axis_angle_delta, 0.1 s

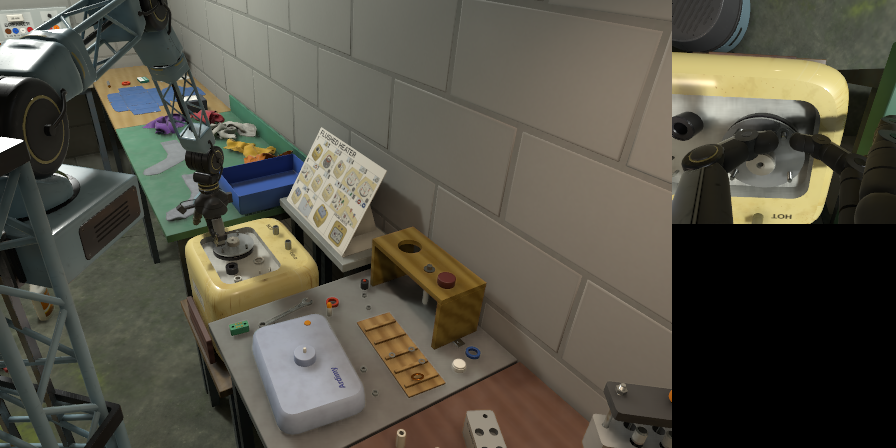R 723 12 31, 0 0 -100, 74 67 0, 12, tips 0 -19 158, 30 122 159, 0 17 160, -30 118 163. Camera -456 -643 878, 83 19 -52, 23 -97 0

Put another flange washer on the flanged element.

position: -0.1 -0.1 1.2; gripper: 1.3; thumb: 0.0 0.0 0.0; index: 0.0 0.3 -0.3; middle: 0.0 0.0 0.0; ring: 0.0 0.7 -0.7
